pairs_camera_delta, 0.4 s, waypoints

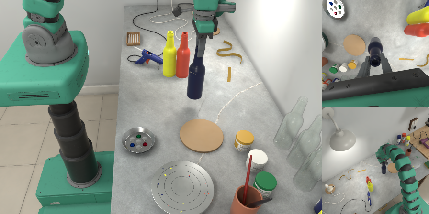R 133 -194 909, -1 74 67, -7 -67 74, 28. Camera 737, 0 -74 -68

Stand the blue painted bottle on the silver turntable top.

position x=-17 y=+42 z=-85 grip=-27
